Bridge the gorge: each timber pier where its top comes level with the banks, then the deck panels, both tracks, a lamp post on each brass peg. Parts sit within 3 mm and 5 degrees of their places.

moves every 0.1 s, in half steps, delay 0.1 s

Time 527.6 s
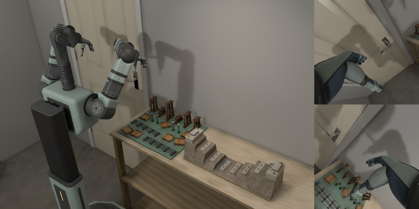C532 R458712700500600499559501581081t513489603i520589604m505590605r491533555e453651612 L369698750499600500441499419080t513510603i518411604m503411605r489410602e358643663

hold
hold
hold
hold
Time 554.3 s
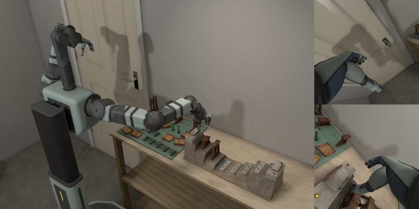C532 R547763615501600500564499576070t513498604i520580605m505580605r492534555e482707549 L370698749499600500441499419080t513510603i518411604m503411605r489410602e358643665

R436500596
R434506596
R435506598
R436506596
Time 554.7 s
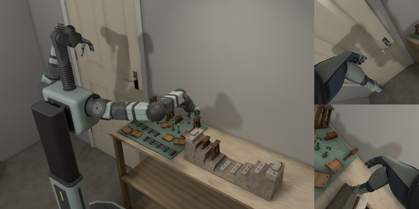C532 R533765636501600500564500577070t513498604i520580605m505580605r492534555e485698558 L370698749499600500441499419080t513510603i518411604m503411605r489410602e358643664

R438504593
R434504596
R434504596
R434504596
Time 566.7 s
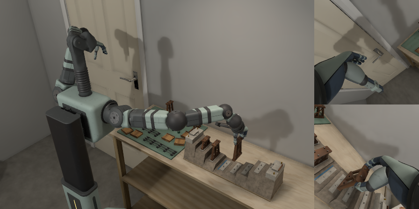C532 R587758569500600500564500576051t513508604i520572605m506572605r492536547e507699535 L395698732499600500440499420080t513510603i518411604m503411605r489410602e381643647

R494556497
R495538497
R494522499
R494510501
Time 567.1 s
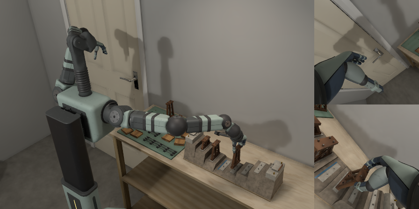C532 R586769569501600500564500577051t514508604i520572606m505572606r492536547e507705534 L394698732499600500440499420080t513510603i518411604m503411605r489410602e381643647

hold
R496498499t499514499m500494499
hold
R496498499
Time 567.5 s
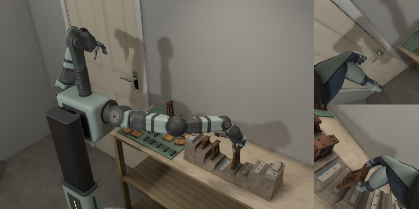C532 R586770569501600500564500577051t513508604i520572606m505572606r492536547e507706534 L394698732499600500440499420080t513510603i518411604m503411605r489410602e381643647

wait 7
R496496499
hold
hold
hold
R495498497
R497502494
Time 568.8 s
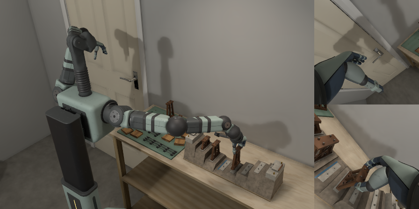C532 R587770569501600500564500577051t512508604i520572606m505572606r492536547e507705534 L394698732499600500440499420080t513510603i518411604m503411605r489410602e381643647

R499506494
R497508496
R496508499
R496508499
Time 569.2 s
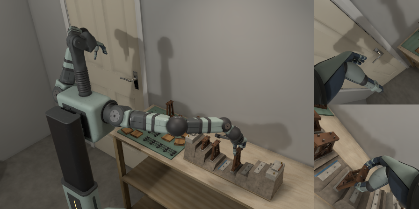C532 R587772568501600500564500577051t512508604i520572606m505572606r492536547e507706534 L394698732499600500440499420080t513510603i518411604m503411605r489410602e381643647

R496508499
R494506499
hold
hold
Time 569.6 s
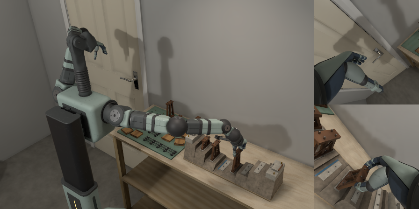C532 R587774568501600500564500577051t512508604i520572606m505572606r492536547e507706534 L394698732499600500440499420080t513510603i518411604m503411605r489410602e381643647

R496498499t501511499i500494499m500495499
Rt500504500i500498500m500498500
Rt500499500i500501500m500501500
hold
Ri500501500m500501500
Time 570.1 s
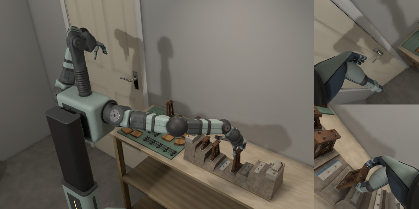C532 R587774568501600500564500577054t512506604i520573605m505573606r492536547e507706534 L394698732499600500440499420080t513510603i518411604m503411605r489410602e381643647

Rt500499500i500501500m500501500
Rt500498500i500503500m500503500
Rt500493500i500506500m500506500r500499502
Rt500492500i500507500m500507500r500499504
Rt500494500r500499504
Ri500502500r500499505
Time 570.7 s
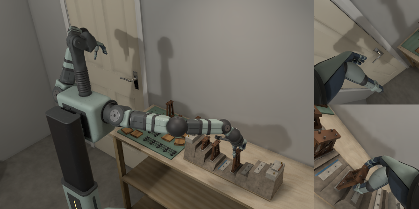C532 R587775568501600500564500577066t512500604i520579606m505578606r492535548e507706534 L394698732499600500440499420080t513510603i518411604m503411605r489410602e381643647

Rr500499505
R496494501
R494476503
R489456512r500500501
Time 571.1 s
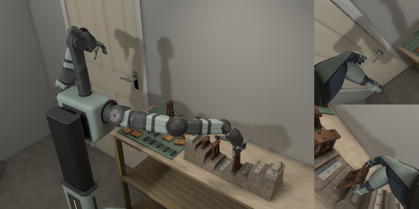C532 R587774568501600500564500577071t512497604i520581606m505581606r492534554e507706534 L394698732499600500440499420080t513510603i518411604m503411605r489410602e381643647

R475450542
R461458572e497506490
R452476591e499512494
R449492596
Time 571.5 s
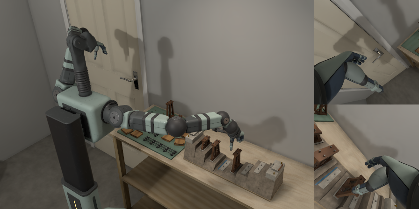C532 R583766576501600500564499577071t512497604i520581606m505581606r492534555e506706533 L394698732499600500440499420080t513510603i518411604m503411605r489410602e381643647

R447498600
R449500600
R447500600
R445500598
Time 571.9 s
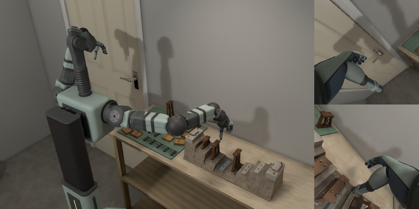C532 R574766598501600499564500577071t512497604i520581606m505581606r492534555e507704535 L394698732499600500440499420080t513510603i518411604m503411605r489410602e382643647

R445498596
R445500596
R443500597
R441500597
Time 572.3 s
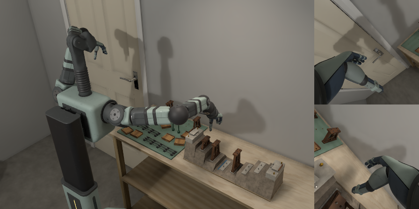C532 R563766619500600499564500577071t512497604i520581606m505581606r492534555e510696545 L394698732499600500440499420080t513510603i518411604m503411605r489410602e382643647

R440498595
R440498595
R438500593
R436500594e498488587
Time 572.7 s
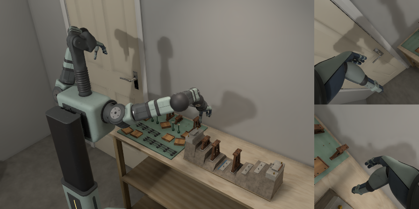C532 R551767640500600500564500577071t512497604i520581606m505581606r492534555e512689561 L394698732499600500440499420080t513510603i518411604m503411605r489410602e382643647

R436500592
R436500592
R434500592
R432500590
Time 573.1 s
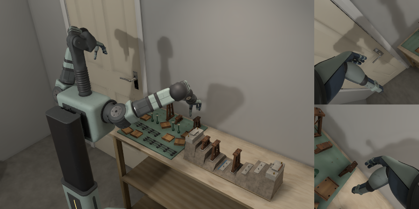C532 R538768660500600500564500577071t512497604i520581606m505581606r492534555e510686579 L394698732499600500440499420080t513510603i518411604m503411605r489410602e382643647

R431500588
R429500588
R429500586e460514588
R429500584
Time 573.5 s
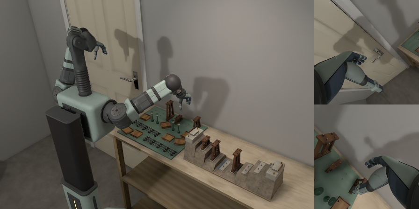C532 R524769679500600499564500577071t512497604i520581606m505581606r492534555e504685599 L394698732499600500440499420080t513510603i518411604m503411605r489410602e382643647

R429502582
R426502581
R437504569
R449506555
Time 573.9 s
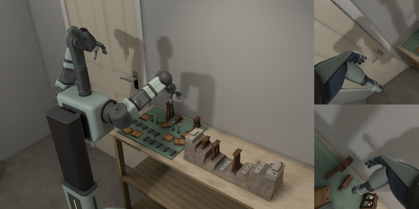C532 R509769697500600499564501577071t512497604i520581606m505581606r492534555e493688616 L394698732499600500440499420080t513510603i518411604m503411605r489410602e382643647

R470510532
R487512512
R498510500502502500500
R501506496
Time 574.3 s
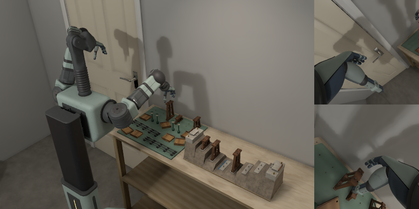C532 R501772706500600499564500577071t512497604i520581606m505581606r492534555e486692624 L394698733499600500440499420080t513510603i518411604m503411605r489410602e382643647

hold
hold
hold
hold
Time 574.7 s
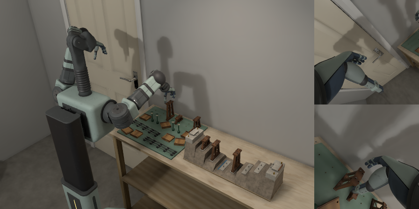C532 R501773706500600500564500577071t512497604i520581606m505581606r492534555e486692624 L394698732499600500440499420080t513510603i518411604m503411605r489410602e382643647

hold
R501500496
R503500495
hold
hold
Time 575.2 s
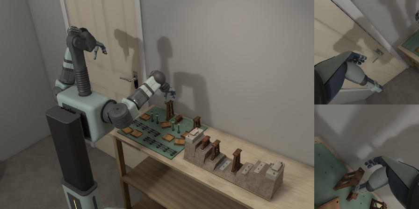C532 R502773706500600500564500577071t512497604i520581606m505581606r492534555e487692624 L394698732499600500440499420080t513510603i518411604m503411605r489410602e382643647

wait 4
R500508498t500504500i500497500m500497500
R500518498500498500500t500505500i500496500m500496500
R500524498t500505500i500496500m500496500
R500522498t500505500i500496500m500495500
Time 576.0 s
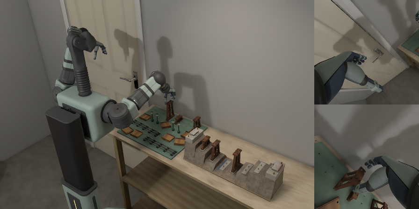C532 R502775706500600500564500577065t513500605i520578606m505579606r492534555e487694624 L394698732499600500440499420080t513510603i518411604m503411605r489410602e382643647

R500514498t500505500i500496500m500495500
R499508496t500505500i500496500m500495500
Rt500505500i500496500m500495500
Rt500499500i500496500m500495500
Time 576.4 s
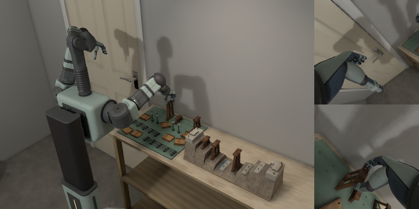C532 R502778706500600500563500577055t513506604i520574605m505573606r492534555e487696625 L394698732499600500440499420080t513510603i518411604m503411605r489410602e382643647

Rt500501500i500501500m500500499
Rt500506500i500499500m500498499
Rt501512500i500497500m500497499r500500498
Rt501514499i499494500m500494499
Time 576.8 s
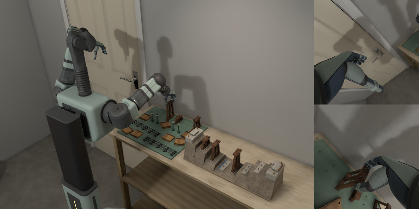C532 R502779706500600500563500577054t513506604i520573605m505572605r492534555e487696625 L394698732499600500440499420080t513510603i518411604m503411605r489410602e382643647

Rr500500497
Rt500512499i499493500m500493499
R500494498r500500498
R500476498r500500498
R501452494r500500498
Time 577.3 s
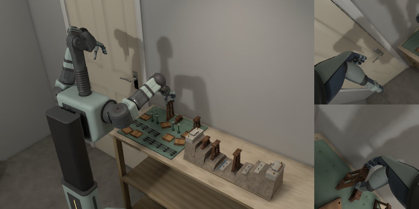C532 R502778706500600500564500577051t513508604i520572605m505572605r492534552e487696625 L394698732499600500440499420080t513510603i518411604m503411605r489410602e382643647

R516436468e524460466
R530428441r500500498e540450442
R542428424e547448427
R545432417e544452421
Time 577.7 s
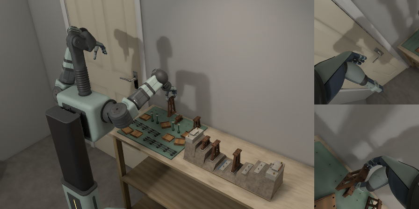C532 R505767700500600500564500577051t513508604i520572606m505572605r492534550e491687618 L394698733499600500440499420080t513510603i518411604m503411605r489410602e382643647

R547436415r500501498
R547442413
R550450410
R550458408
